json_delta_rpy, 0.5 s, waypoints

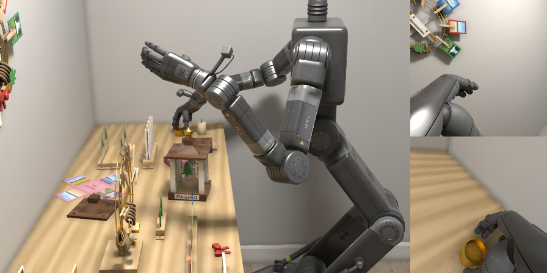R 550 -379 28, 19 17 -97, 65 -76 0, 60, tips 15 9 124, 24 84 125, 6 85 125, -10 40 66, -21 39 59. L 416 353 492, 51 -84 18, -77 -54 -36, 96, tips 15 12 123, 21 -106 124, 4 -106 125, -13 -107 122, -28 -104 102. Base. Camera 44 1840 752, 17 -93 -32, -99 -17 -2

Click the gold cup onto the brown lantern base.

{"right": {"position": {"x": 0.2, "y": 0.0, "z": 0.3}, "grip": 0.46, "thumb": {"thumb_x": 0.1, "thumb_y": 7.3, "thumb_z": 0.0}, "index": {"index_x": 0.0, "index_y": -9.3, "index_z": 0.0}, "middle": {"middle_x": 0.0, "middle_y": -9.3, "middle_z": 0.0}, "ring": {"ring_x": -0.1, "ring_y": 0.8, "ring_z": -0.4}, "little": {"little_x": -0.6, "little_y": -0.1, "little_z": -0.4}}, "left": {"position": {"x": 0.0, "y": 0.1, "z": 0.2}}}
